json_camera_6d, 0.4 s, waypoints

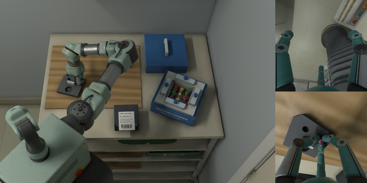R -318 -62 1791, -4 54 84, 98 17 -6, 9, tips 0 -12 147, 11 6 147, -12 6 147. L -711 132 1400, -3 54 84, 59 -67 45, 142, tips 0 82 147, 71 -41 147, -71 -41 147. Base. Camera 2362, 4 -54 -84
{"right": {"position": [-0.318, -0.062, 1.791], "rotation": [0.173, -0.823, 0.541, 0.984, 0.166, -0.062], "gripper": 0.009, "thumb": [0.000, -0.012, 0.147], "index": [0.011, 0.006, 0.147], "middle": [-0.012, 0.006, 0.147]}, "left": {"position": [-0.711, 0.132, 1.400], "rotation": [-0.805, -0.515, 0.295, 0.593, -0.668, 0.450], "gripper": 0.142, "thumb": [0.000, 0.082, 0.147], "index": [0.071, -0.041, 0.147], "middle": [-0.071, -0.041, 0.147]}, "base": [0.000, 0.000, 0.000]}

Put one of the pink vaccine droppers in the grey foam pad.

{"right": {"position": [-0.313, -0.074, 1.775], "rotation": [0.168, -0.827, 0.536, 0.985, 0.166, -0.053], "gripper": 0.019, "thumb": [0.000, -0.018, 0.147], "index": [0.014, 0.008, 0.147], "middle": [-0.016, 0.009, 0.147]}, "left": {"position": [-0.711, 0.131, 1.400], "rotation": [-0.805, -0.516, 0.295, 0.593, -0.668, 0.450], "gripper": 0.142, "thumb": [0.000, 0.082, 0.147], "index": [0.071, -0.041, 0.147], "middle": [-0.071, -0.041, 0.147]}, "base": [0.000, 0.000, 0.000]}
